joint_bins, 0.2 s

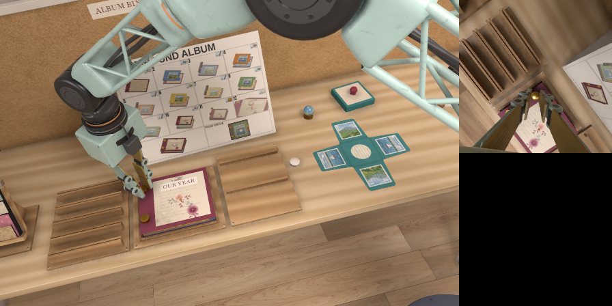R joints 33 55 71 0 55 10, 835 -531 55, -1 0 -100, -68 -73 1, 21. Torso joints 71. Base. Camera 634 46 778, -5 -65 -76, -98 19 -11

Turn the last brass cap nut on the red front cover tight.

128 128 129 127 126 194 0 128 128 128 128
